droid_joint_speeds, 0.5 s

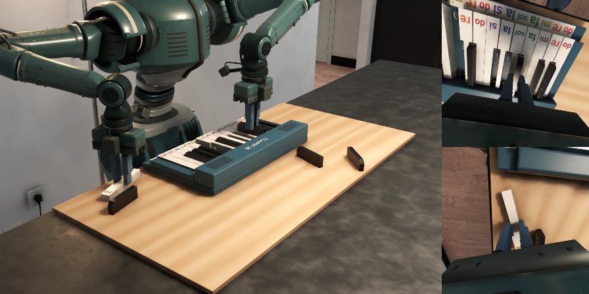R joints 69 104 -85 135 -98 76 -75, 254 -394 37, 0 0 -100, 95 31 0, 16. L joints 111 9 -113 108 -73 65 90, 348 -19 78, -3 -1 -100, 1 100 -1, 11. Torso joints 436. Base. Camera 1120 -1115 587, -57 72 -40, 78 62 -1

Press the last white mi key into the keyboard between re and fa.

[0.01, 0.01, 0.02, 0.01, 0.03, 0.03, -0.01, 1.00, 0.00, -0.02, -0.03, 0.03, -0.07, -0.04, 0.06, 1.00, 0.000, 0.000, 0.000, 0.000]
